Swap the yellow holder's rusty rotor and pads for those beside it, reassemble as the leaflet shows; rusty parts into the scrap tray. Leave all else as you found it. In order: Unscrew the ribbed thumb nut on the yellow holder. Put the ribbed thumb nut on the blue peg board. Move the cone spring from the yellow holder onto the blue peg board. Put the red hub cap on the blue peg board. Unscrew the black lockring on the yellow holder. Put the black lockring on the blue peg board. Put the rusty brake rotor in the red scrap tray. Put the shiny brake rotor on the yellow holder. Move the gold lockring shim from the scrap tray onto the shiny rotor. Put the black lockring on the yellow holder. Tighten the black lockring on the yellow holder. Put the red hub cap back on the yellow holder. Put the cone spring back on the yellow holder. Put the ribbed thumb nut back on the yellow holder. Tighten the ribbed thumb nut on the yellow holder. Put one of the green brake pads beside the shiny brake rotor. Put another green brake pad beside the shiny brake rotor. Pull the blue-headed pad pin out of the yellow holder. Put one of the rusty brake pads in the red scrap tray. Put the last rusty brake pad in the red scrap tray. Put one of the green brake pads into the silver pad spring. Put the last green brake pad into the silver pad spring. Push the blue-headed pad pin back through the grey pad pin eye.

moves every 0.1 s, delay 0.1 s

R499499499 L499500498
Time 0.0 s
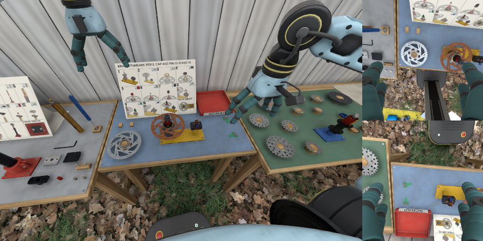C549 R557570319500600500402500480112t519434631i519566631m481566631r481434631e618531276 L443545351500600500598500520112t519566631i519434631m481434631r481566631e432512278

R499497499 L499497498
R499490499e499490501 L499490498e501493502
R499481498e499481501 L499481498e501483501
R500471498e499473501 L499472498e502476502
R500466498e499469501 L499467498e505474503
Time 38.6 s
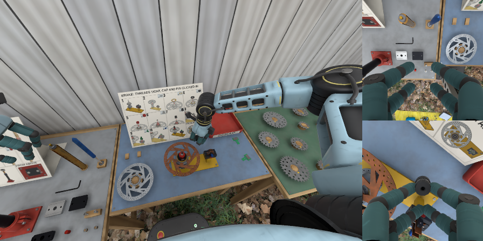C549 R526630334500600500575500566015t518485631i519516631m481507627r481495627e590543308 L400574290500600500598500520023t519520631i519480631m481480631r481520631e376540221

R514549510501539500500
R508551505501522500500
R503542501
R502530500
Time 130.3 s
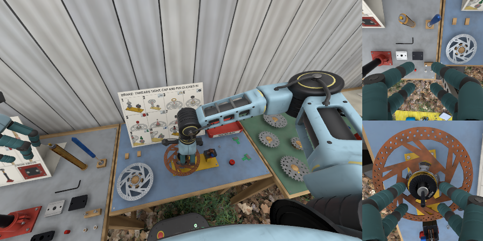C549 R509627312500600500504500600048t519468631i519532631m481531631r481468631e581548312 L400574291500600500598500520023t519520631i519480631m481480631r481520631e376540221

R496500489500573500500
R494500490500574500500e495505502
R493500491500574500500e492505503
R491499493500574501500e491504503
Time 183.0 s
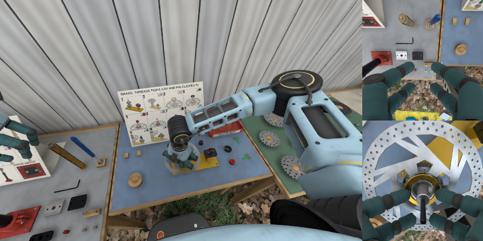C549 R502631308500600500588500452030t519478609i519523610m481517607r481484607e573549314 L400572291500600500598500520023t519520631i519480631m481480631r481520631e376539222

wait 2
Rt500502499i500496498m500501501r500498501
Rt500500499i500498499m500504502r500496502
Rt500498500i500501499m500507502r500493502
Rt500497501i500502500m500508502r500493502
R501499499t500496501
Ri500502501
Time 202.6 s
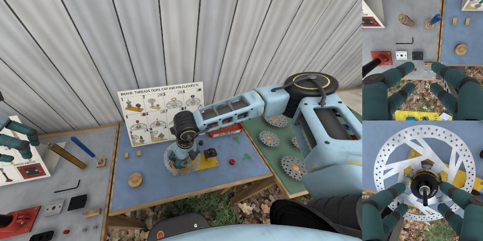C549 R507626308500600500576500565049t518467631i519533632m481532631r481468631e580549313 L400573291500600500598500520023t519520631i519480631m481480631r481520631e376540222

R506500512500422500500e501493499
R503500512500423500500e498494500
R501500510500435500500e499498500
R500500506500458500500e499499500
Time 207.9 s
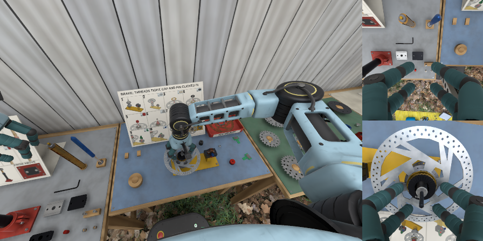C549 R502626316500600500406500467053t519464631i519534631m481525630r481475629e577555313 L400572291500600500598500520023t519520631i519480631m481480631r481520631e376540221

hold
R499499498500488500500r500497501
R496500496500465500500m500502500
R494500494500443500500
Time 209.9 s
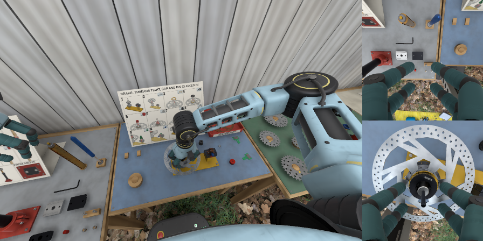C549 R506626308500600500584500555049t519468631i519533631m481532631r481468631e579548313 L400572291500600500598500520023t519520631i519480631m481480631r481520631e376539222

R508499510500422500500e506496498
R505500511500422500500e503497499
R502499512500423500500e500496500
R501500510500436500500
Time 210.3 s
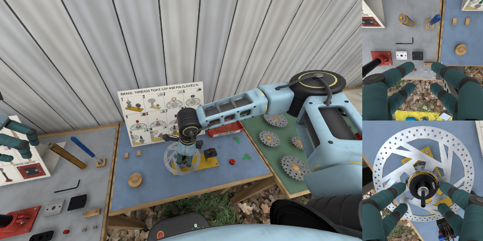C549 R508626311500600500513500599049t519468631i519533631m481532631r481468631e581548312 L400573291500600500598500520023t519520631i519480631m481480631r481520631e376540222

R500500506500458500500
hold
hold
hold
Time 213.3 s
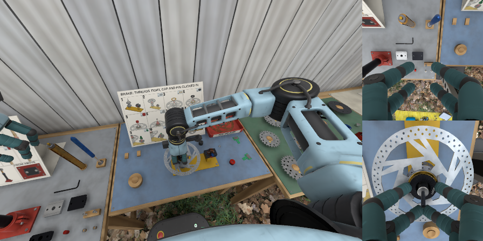C549 R499626312500600500509500400032t518477631i519525631m481506626r481495626e574553314 L400573290500600500598500520023t519520631i519480631m481480631r481520631e376540221

R506500509500579500500e504502499
R508500508500579500500t500519493i500472489m500493496r500507496
R509500506500575500500
R507500504500554500500
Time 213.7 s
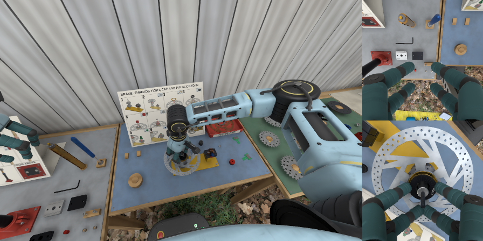C549 R501626315500600500430500429032t518477631i519524631m481506626r481495626e575554314 L400573290500600500598500520023t519520631i519480631m481480631r481520631e376540221

R504500501500531500500t500520493m500492496r500508496
Rt501521493i499470488m500491496r500509495
Rm500490495
hold
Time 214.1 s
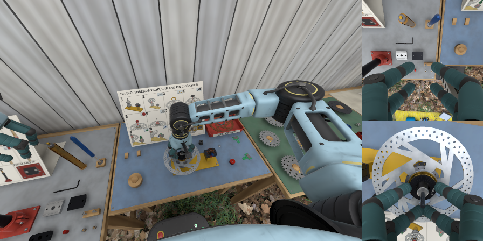C549 R502626316500600500405500468032t518477631i519524631m481506626r481495626e577555313 L400572290500600500598500520023t519520631i519480631m481480631r481520631e376539222

Ri499470488m500491495
R500500499t500521493i499471488
Rt500511497i500484496m500496498r500505498
Rt499500500i500499500m500500501r500499500
Rt500498500i500502500m500502500r500498500
Rt500496500i500504500m500504500r500496500
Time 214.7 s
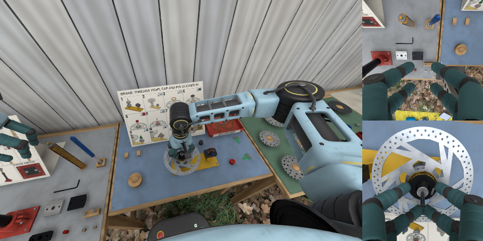C549 R503626316500600500405500469034t518475631i519525631m481507626r481493626e577555313 L400572290500600500598500520023t519520631i519480631m481480631r481520631e376539222

Rt500491499i500511499m500517502r500483502
Rt500490500i500511500m500520504r500480504
Ri500506500m500519504r500481504
Rt500499500i500499500m500512503r500487503
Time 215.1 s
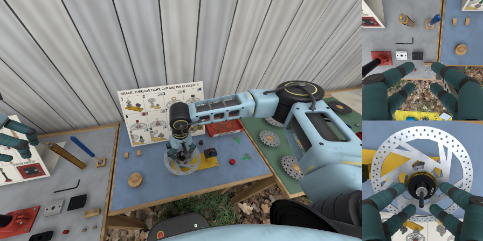C549 R502626316500600500405500469052t518466631i519534631m481522629r481479629e577555313 L400572291500600500598500520023t519520631i519480631m481480631r481520631e376539222

R499500498500487501500t500503500i500497500m500507501
R495500496500464501500m500504501r500496501
R493500493500442500500r500497500
R492499490501428500500m500502500e489495502
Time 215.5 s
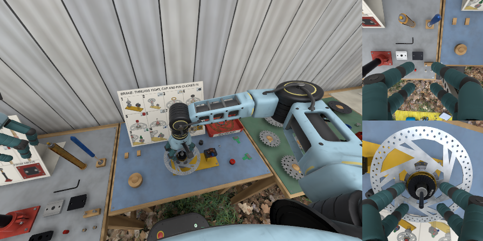C549 R501626316500600500414500450049t518467631i519533631m481531631r481470631e577555313 L400572291500600500598500520023t519520631i519480631m481480631r481520631e376539222

R493499488501423500500e490494503
R495499486500421500500m500501500e492493502
R498500486500421500500e495494502
R500499486500421500500 Le500499501
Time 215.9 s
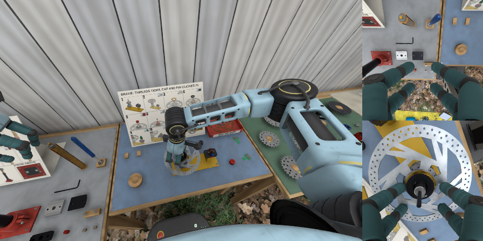C549 R499627312500600500480500402049t518468631i519532631m481532631r481468631e574554314 L400573290500600500598500520023t519520631i519480631m481480631r481520631e376540221

R503500487500421500500
R506499487500421500500
R508500488500421500500
R510500490500421500500
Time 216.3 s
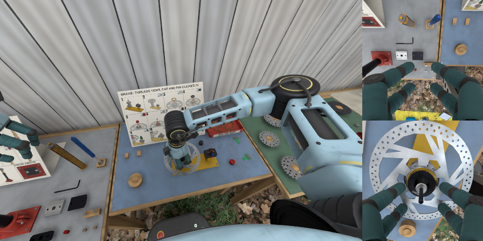C549 R500627308500600500563500422049t518468631i519532631m481532631r481468631e573551314 L400573291500600500598500520023t519520631i519480631m481480631r481520631e376540222

R511500493500421500500
R512499495500421500500
R513499498500421500500
R512499500500421500500
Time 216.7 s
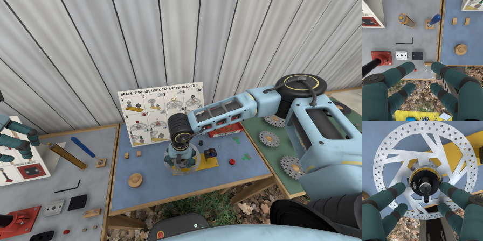C549 R503627306500600500600500498049t518468631i519532631m481532631r481468631e576550314 L400573291500600500598500520023t519520631i519480631m481480631r481520631e376540221

R511500504500421500500
R510500506500421500500e506492498
R508500508500421500500e505493498
R505500509500421500500i500497499e503494499
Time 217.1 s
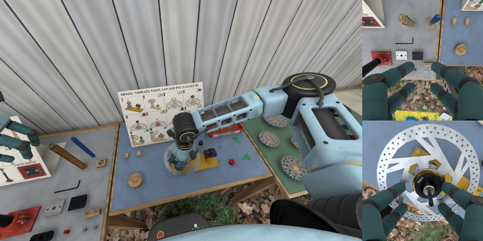C549 R506627307500600500565500576051t518468631i519535631m481532631r481468631e578550313 L400573291500600500598500520023t519520631i519480631m481480631r481520631e376540221

R502500510500421500500i500496499e501496499
R499499510500420500500i500494499e498496500
R497499510500420500500e495497501
R495499509500420500500i500495500
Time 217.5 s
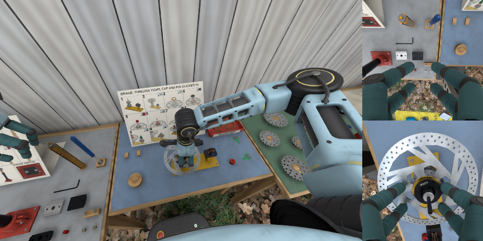C549 R507626311500600500483500599050t518468631i519533631m481532631r481468631e580546312 L400572291500600500598500520023t519520631i519480631m481480631r481520631e376539222

R495500507500434500500i500498500
R497500504500457500500i500501500
hold
hold
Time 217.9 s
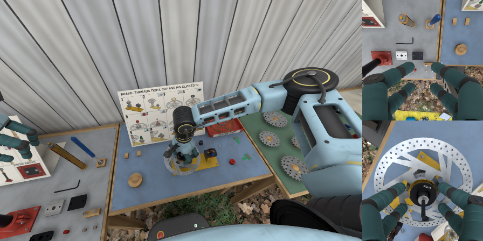C549 R505626313500600500426500567047t518468631i519530631m481532631r481468631e578546313 L400573291500600500598500520023t519520631i519480631m481480631r481520631e376540222

hold
Ri500501501
hold
Rt500506500i500495500m500494500r500506500
Rt500512500i500488500m500488500r500512500
Rt500512500i500488500m500488500
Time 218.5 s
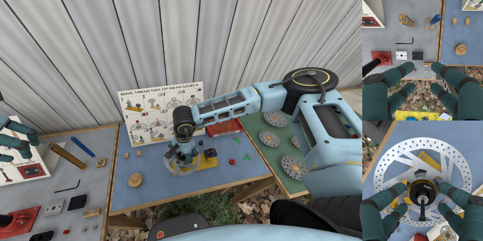C549 R505626313500600500423500564047t518468631i519531631m481532631r481468631e578546313 L400573291500600500598500520023t519520631i519480631m481480631r481520631e376540222

Rt500512500i500488500m500488500r500512500
Rt500504498i500495498m500495498r500505498
Rt500511495i500483493m500486494r500514494
Rt500518492i500472487m500476488r500523489
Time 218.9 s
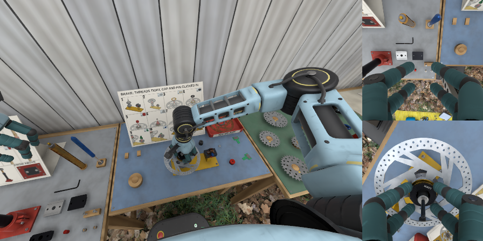C549 R505626313500600500423500564029t519478632i519523632m481519631r481481631e577546313 L400573291500600500598500520023t519520631i519480631m481480631r481520631e376540222

Rt500521491i500468484m500474486r500526487
R502499500500504500500t500523489i500465481m500478487r500521488
R503500499500524500500t500525488i500463479m500478487r500517490
R504500497500548500500
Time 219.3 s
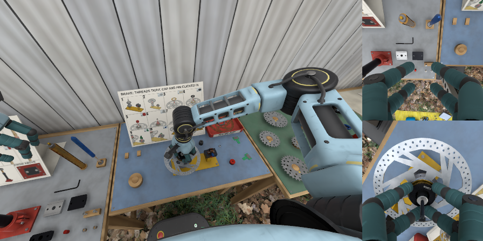C549 R505626313500600500423500564026t519479630i519521630m481508626r481497624e578546313 L400573291500600500598500520023t519520631i519480631m481480631r481520631e376540222

R504500496500566500500t499525488
R504500495500575500500e501500500
R503500494500578500500
R502500494500580500500
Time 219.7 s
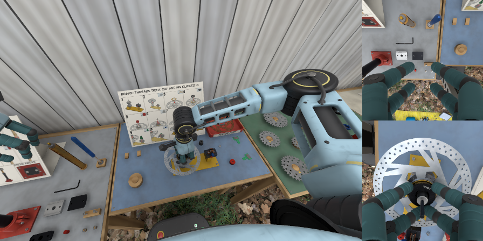C549 R505627312500600500472500596025t519479630i519520630m481508626r481497624e578547313 L401573290500600500598500520023t519520631i519480631m481480631r481520631e376540221

R501501494500584499500
R500501494500582499500t499520491i500467480m500478485r500517488
R499501494500581499500e497504501
R499501494499580499500e496504501
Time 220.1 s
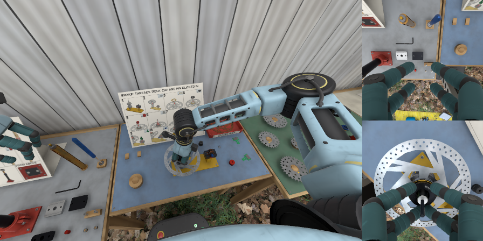C549 R505628311499600500554500584019t520484628i519519630m481507626r481496625e579550313 L400574290500600500598500520023t519520631i519480631m481480631r481520631e376540221

R498501495499580500500e496504501
R497501496499580500500e495505502
R497501497499579500500e495505502
R496502497499579500500
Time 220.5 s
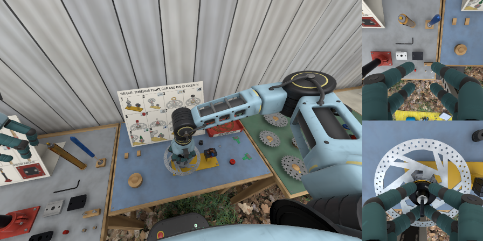C549 R504626311499600501599500512016t520484628i519516628m481507626r481496625e578549313 L400572290500600500598500520023t519520631i519480631m481480631r481520631e376540221

R496502498499579500500
R496502500499579500500e495505502
R496502501499579501500
R497502501499579501500
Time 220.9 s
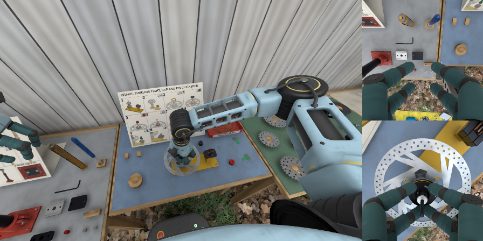C549 R503627311500600501573501432016t520484628i519516628m481507626r481496625e576551313 L400574290500600500598500520023t519520631i519480631m481480631r481520631e376540221

R498502502499579501500
R498502503499579501500
R499502503499579501500e502504500
R500502503500575502500
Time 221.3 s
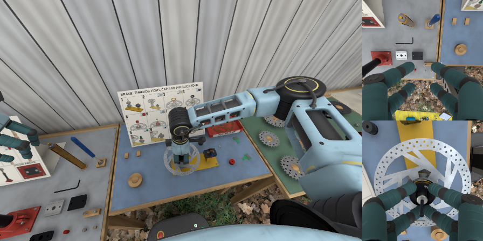C549 R503626312501600501495501400016t520484628i519516628m481507626r481496625e576552314 L400573291500600500598500520023t519520631i519480631m481480631r481520631e376540222

R500502502500555501500
hold
R501502502500515502500
R500503502
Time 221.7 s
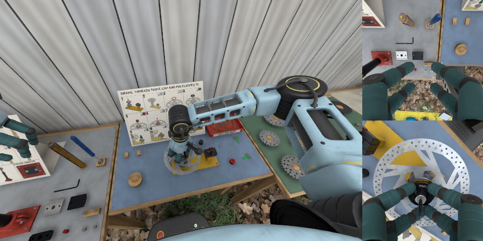C549 R503625313502600500436501423015t519483628i519515628m481507626r481497624e576552314 L400572291500600500598500520023t519520631i519480631m481480631r481520631e376539222

hold
hold
Rt500517493i500474486m500482489r500512493
Rt500505499i500489496m500497498r500497501
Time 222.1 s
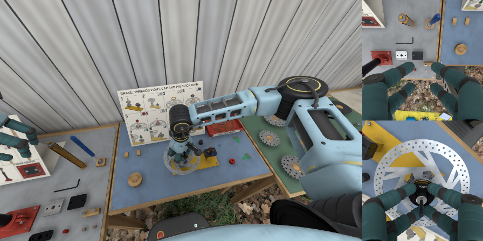C549 R503625313501600500433500425015t519483628i519515628m481507626r481497624e576552314 L400572291500600500598500520023t519520631i519480631m481480631r481520631e376539223

Rt500491502i500509502m500516504r500479506
Rt500486503i500516503m500523505r500472507
Rt500483504i500519504r500472507
Rt500486502i500520503m500514502
Rt500496500i500510501r500492501
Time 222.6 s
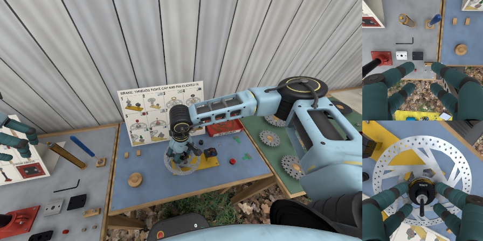C549 R503626313500600500432500426043t519469631i519528631m481527631r481473631e577552313 L400572291500600500598500520023t519520631i519480631m481480631r481520631e376539222

Rt500501499i500501500r500498500
R501492498t500503500i500497500
R501480499t500502500
R501468500
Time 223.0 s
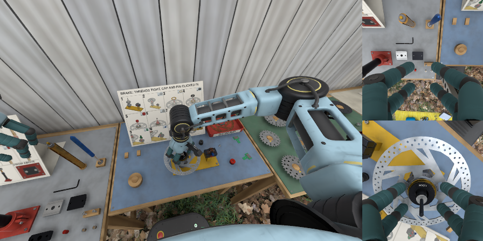C549 R503624313500600500432500426048t519468631i519533631m481531631r481469631e577552313 L400571291500600500598500520023t519520631i519480631m481480631r481520631e376539222

R501461500
R508462499500493500500
R520469498500479500500
R534482498500464499500
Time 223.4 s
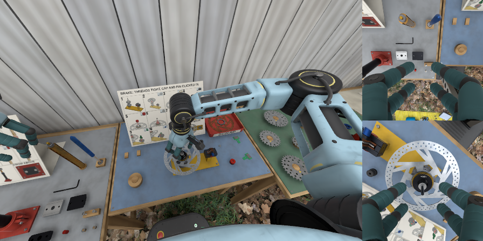C549 R504613313500600500435500424047t519469631i519532631m481531631r481469631e579547313 L400572290500600500598500520023t519520631i519480631m481480631r481520631e376539222

R546497498500451499500
R554508498500443499500
R557515498500439500500e552506471
R558517497500437500500
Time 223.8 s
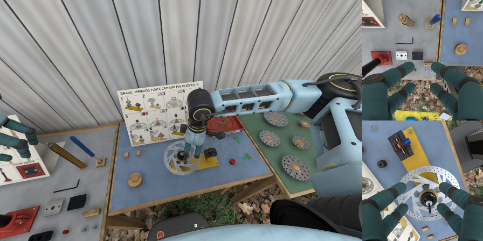C549 R518611313500600500482500402047t519469631i519532631m481531631r481469631e591546308 L400572291500600500598500520023t519520631i519480631m481480631r481520631e376539222

R557517497500437499500
R557517497500436499500
R557517497500436499500
R558518497500436499500
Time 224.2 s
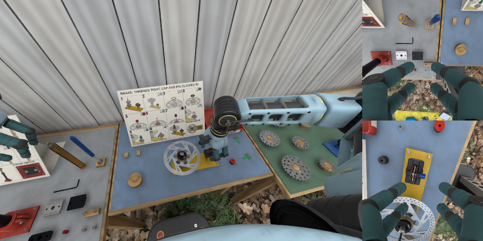C549 R536617312499600500550500413047t519469631i519532631m481531631r481469631e608549296 L400572291500600500598500520023t519520631i519480631m481480631r481520631e376539222

R558517497500437499500
R557518496501437499500
R557519496501437499500
R551527497501442500500
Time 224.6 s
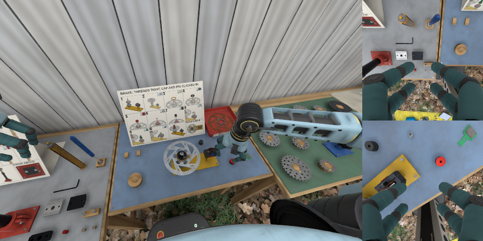C549 R554623311499600500594501466047t519469631i519532631m481531631r481469631e620552279 L400572291500600500598500520023t519520631i519480631m481480631r481520631e376539222

R543540497500452499500
R530551498500467499500
R517556499500481499500
R508547499
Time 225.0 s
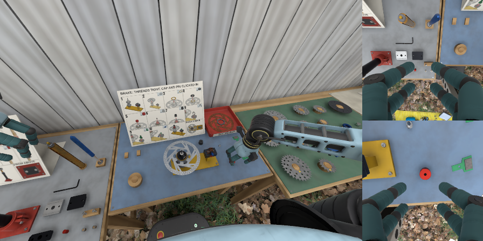C549 R567636311500600500599500515047t519469631i519532631m481531631r481469631e624554268 L400571291500600500598500520023t519520631i519480631m481480631r481520631e376539222

R502530498
hold
hold
R500501499
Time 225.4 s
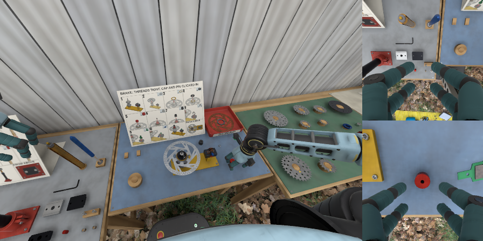C549 R568646310500600499598500520047t519469631i519532631m481531631r481469631e623556271 L400572291500600500598500520023t519520631i519480631m481480631r481520631e376539222

hold
R500501500t500505500i500495500m500495500r500505500
R500506501
R500512502t500505500i500495500r500505500
R500515501t500503499i500494499m500495499r500506499
